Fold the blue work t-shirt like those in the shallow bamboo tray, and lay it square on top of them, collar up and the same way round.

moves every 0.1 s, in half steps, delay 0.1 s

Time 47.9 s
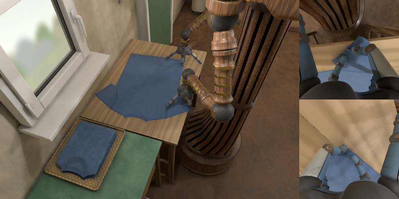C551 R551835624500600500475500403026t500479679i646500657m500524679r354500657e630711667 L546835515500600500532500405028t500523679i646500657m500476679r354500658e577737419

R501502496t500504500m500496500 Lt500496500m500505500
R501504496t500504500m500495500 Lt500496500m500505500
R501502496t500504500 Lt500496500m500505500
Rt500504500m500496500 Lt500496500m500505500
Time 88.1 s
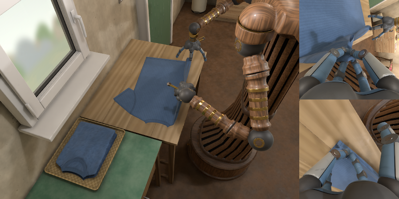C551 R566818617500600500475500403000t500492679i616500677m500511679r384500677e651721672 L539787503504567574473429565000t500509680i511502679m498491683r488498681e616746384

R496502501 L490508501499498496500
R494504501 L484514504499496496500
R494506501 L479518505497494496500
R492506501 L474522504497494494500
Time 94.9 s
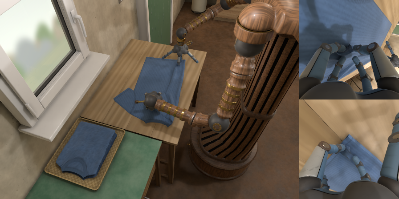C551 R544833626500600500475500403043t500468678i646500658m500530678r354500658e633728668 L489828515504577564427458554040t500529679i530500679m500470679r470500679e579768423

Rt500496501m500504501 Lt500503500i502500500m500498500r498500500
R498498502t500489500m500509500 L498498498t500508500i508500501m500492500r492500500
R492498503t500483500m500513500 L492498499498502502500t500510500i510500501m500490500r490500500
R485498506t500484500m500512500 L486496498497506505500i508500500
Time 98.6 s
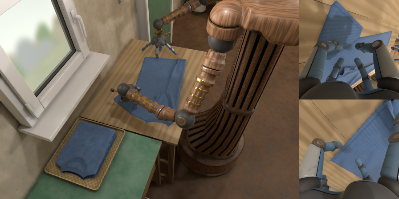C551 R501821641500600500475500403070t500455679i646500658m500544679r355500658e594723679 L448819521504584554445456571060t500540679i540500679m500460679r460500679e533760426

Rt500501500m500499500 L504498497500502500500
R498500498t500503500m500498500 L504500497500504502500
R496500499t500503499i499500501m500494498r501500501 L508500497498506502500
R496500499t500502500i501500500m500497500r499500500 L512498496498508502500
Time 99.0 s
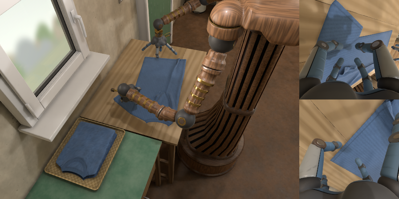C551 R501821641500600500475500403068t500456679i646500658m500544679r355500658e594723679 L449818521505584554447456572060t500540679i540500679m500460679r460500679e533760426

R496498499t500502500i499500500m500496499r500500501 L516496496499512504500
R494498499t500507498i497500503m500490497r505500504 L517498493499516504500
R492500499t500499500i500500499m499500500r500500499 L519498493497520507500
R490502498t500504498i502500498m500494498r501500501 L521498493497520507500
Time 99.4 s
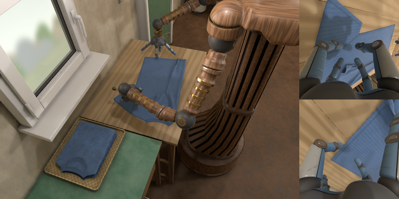C551 R499821641500600500475500403058t500460678i642500661m500538678r356500659e593723679 L451818520507585553454456577060t500540679i540500679m500460679r460500679e533759424

R488502498500498500500t500499501i504500496m500503502r496500497 L523498492497522507500
R486500498t500502500i504500496m500498500r499500500 L525498492497526507500
R486500500t500508497i501500499m500487495r505500504 L525498492497528507500
R486502500t500502501i505500495m500500501r500500499 L527500492497528509500
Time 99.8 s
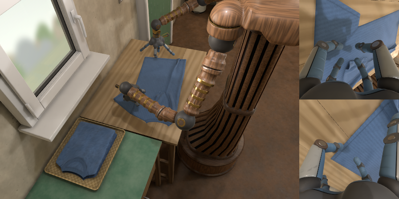C551 R496822641501600500476500403055t500462678i641500662m500536678r354500658e590723678 L456818518511587549471456585060t500540679i540500679m500460679r460500679e532757422

R486502498t500502500i504500496m500497499r501500500 L529500492495530509500
R484502498t500505499i501500499m500493498r505500504 L529498492495532509500
R482502499500498502500t500500501i506500495m500503502r497500498 L527498492495534509500
R482502499t500502500i505500495m500498500r499500500 L527498492496534511500
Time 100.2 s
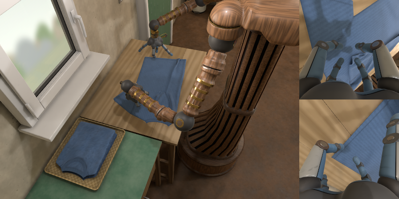C551 R493823641501600500476500403044t500466677i639500663m500530676r357500660e586724677 L462818517516589543494457590060t500540679i540500679m500460679r460500679e531754418

R482502499t500497502i507500494m500506503r495500496 L527498494496536511500e478478485
R482502499t500501500i503500497m500498500r500500499 L527500494496536511500e474478486
R482502499t500506497i496500503m500490496r503500502 L525500492496536511500
R482502499500498500500t500499501i501500499m500501501r499500499 L527500494496536511500e483488496
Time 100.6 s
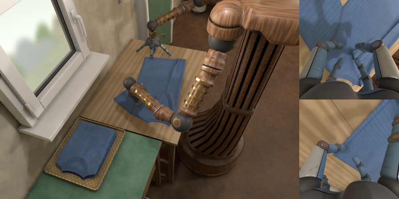C551 R488824641500600500477500403045t500467678i645500658m500531678r355500658e583724675 L468818515518592535522461589060t500540679i540500679m500460679r460500679e527750414

R482502499t500504499i498500502m500494498r498500498 L525500494496536511500e491498505
R482502499t500497502i504500497m500507503r494500494 L523500494496536511500e498506512
R482502499t500499501m500505502 L521500495494536511500e500510516
R482502499i502500498r495500496 L522500497494536511500e500510516
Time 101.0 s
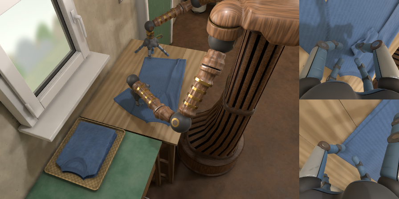C551 R484825641500600499477500403037t500470677i644500659m500526676r359500662e578724674 L473819514519594527549467581060t500540679i540500679m500460679r460500679e526749414

R482504499 L522500497495536509500e500508514
R482502499500498502500 L518500497495534509500e500508512
R482502499r496500496 L516500498496532511500e500508512
R484500498 L516502498494532511500e500506510
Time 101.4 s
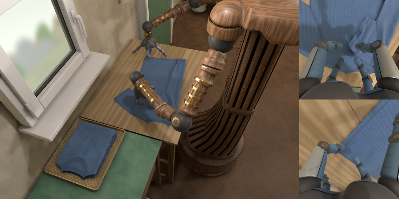C551 R479826641500600500478500402045t500468679i646500658m500532678r357500660e574724672 L477819513517597518571475565060t500540679i540500679m500460679r460500679e527751416

R486500500r497500497 L514502498495532509500e500506510
R486502498r496500496 L514502498495530509500e500506510
R486502498502498500500 L512500498495526509500e499504508
R488502500 L510500499495526509500e499502506
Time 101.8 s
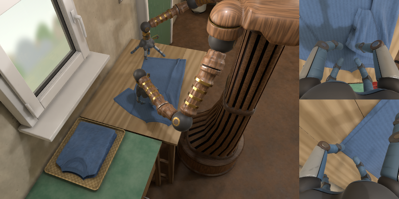C551 R475826641500600499478499402045t500467679i646500657m500532678r357500660e571724671 L480820512513598511587483547060t500540679i540500679m500460679r460500679e528753417

R488500500r497500497 L508502499497524507500e497502507
R490500498 L508502499497522507500e499504506
R492500499 L508500499497518507500e499502504
R492500499r497500497 L506500499499516504500e497502505
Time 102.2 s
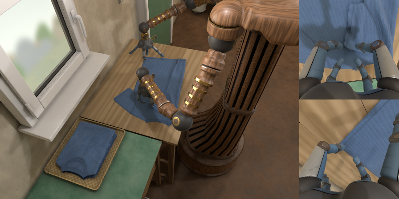C551 R472827641500600500479500402045t500467679i646500657m500532679r358500661e567724669 L481820512509599506595489530060t500540679i540500679m500460679r460500679e529753418

R494500499 L504500499499514504500
R496500499 L504500499499510504500e497502505
Rr497500497 L504500499498506502500
R500498500 L504500499500504500500
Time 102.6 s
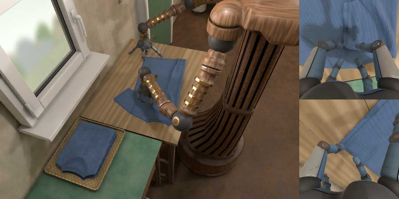C551 R470827641500600500479500402045t500467679i646500657m500532679r359500662e566724668 L482821512506600504598493520060t500540679i540500679m500460679r460500679e528753418

R500498500r497500497
Rr497500497
Rr497500497
Rr497500497
Rr497500497 Le503504508
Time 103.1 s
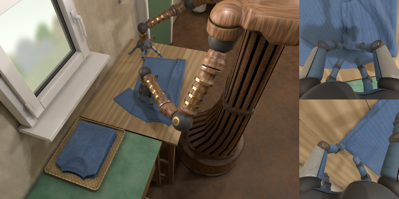C551 R470827641500600500479500402045t500467679i646500657m500532679r361500664e566724668 L482821512507600504598493519060t500540679i540500679m500460679r460500679e528753418

Rr496500496 Le519518517
Le535532529
Rr494500495 Le542538536
L502498498498500502500e542536538
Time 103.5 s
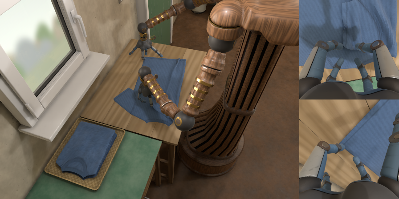C551 R470827641500600500479500402045t500467679i646500657m500532679r363500665e566724668 L482821512507600504598493519060t500540679i540500679m500460679r460500679e533757421

Le540534540
Rr495500496 Le539532543
Rr495500496 L502500500e539530545
Rr495500496 Le537528547
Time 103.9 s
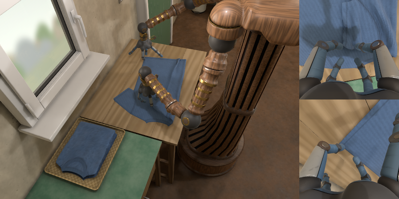C551 R470827641500600500479500402045t500467679i646500657m500532679r360500663e566724668 L482821512506600504598493519060t500540679i540500679m500460679r460500679e543764429

Rr495500496 Le535526547
Le533524548
Le534522550
Rr498500498 Le527516543
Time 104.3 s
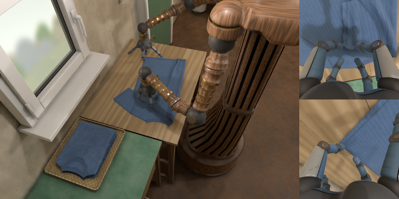C551 R470827641500600500479500402045t500467679i646500657m500532679r355500659e566724668 L482821512506600504598493519060t500540679i540500679m500460679r460500679e551770438

hold
R502498498
hold
hold
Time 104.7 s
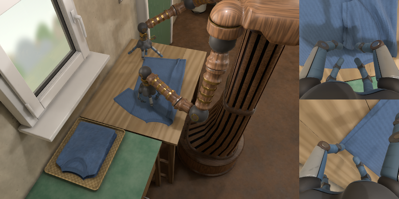C551 R470827641500600500479500402045t500467679i646500657m500532679r356500659e565724668 L482821512506600503598494519060t500540679i540500679m500460679r460500679e555772443

hold
Le504506514
Le517510530
Le524512541
Le525512545
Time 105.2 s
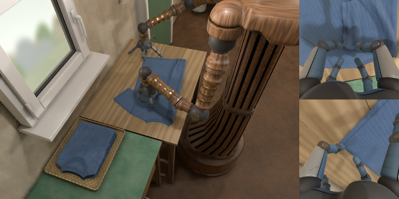C551 R470827641500600500479500402045t500467679i646500657m500532679r356500659e566724668 L482821512506600504598494519060t500540679i540500679m500460679r460500679e557773445

Le523512545
Le521510543
Le518508540
Le516506538
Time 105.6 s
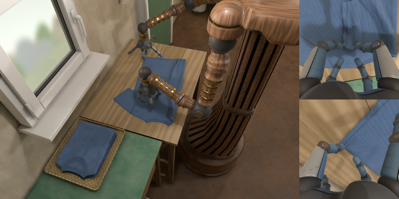C551 R470827641500600500479500402045t500467679i646500657m500532679r356500659e566724668 L482821512506600504598493519060t500540679i540500679m500460679r460500679e562775453

hold
hold
Le503502518
hold
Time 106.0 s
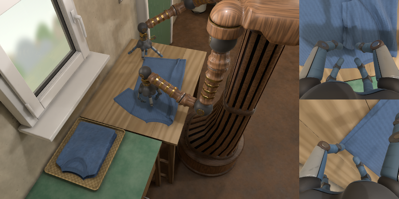C551 R470827641500600500479500402045t500467679i646500657m500532679r356500659e565724668 L482821512506600503598494519060t500540679i540500679m500460679r460500679e564776456

hold
L498498500
L492498503
L483498511500502500500
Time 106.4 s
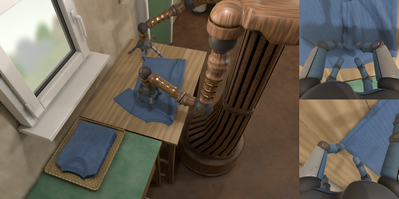C551 R470827641500600500479500402045t500467679i646500657m500532679r356500659e565724668 L481821512506600503598494519060t500540679i540500679m500460679r460500679e565776458

L474498516500504502500
L469498521
L463498524498504502500
L458500529498506502500
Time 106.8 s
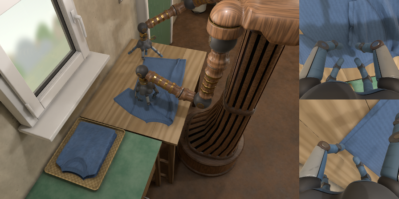C551 R470827641500600500479500402045t500467679i646500657m500532679r356500659e565724668 L476820515506600504598494517060t500540679i540500679m500460679r460500679e565777474

L452500531498506502500
L446500532497506505500
L442500531497506505500
L444502531499506504500
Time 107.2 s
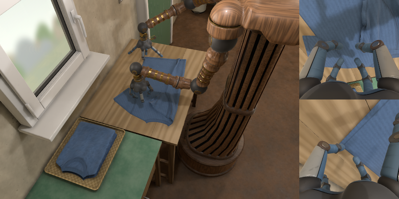C551 R470827641500600500479500402045t500467679i646500657m500532679r356500659e566724668 L465821522505600503599494512060t500540679i540500679m500460679r460500679e561772499

L444504533499506504500
L444508533499506504500
L446508530499508506500
L450510528499508506500
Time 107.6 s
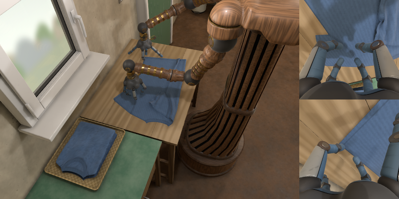C551 R470827641500600500479500402045t500467679i646500657m500532679r356500659e566724668 L453822530504600502600496508060t500540679i540500679m500460679r460500679e552766512

L454512527499506504500
L457512525501506504500
L461512522501506504500
L466514517501504504500
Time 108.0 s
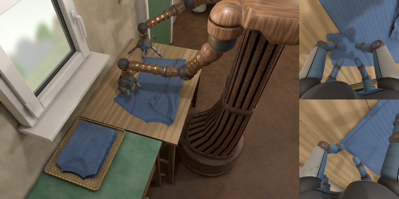C551 R470827641500600500479500402045t500467679i646500657m500532679r356500659e566724668 L442825536502600501600498502060t500540679i540500679m500460679r460500679e543761518

L470512517501504504500
L475510512501504504500
L481508509
L489506506500502502500
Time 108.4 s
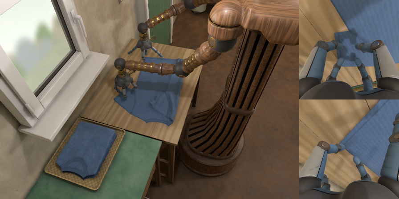C551 R470827641500600500479500402045t500467679i646500657m500532679r356500659e566724668 L435828540501600500600499499060t500540679i540500679m500460679r460500679e538758521

L492502503
hold
hold
hold
